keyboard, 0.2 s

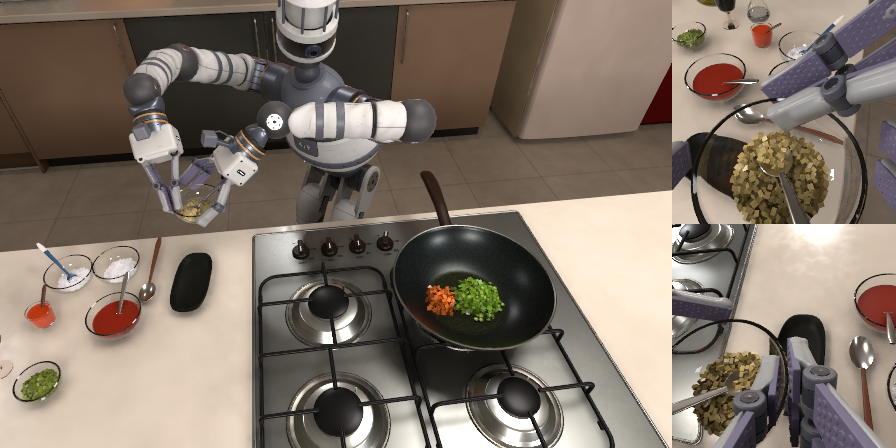R -317 577 671, 28 66 -70, -96 18 -22, 4. L -281 583 678, -73 60 -33, -41 0 91, 117. Camera 729, 0 69 73, 100 0 0

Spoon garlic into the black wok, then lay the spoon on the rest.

R> x4 L> d2 r2 x1
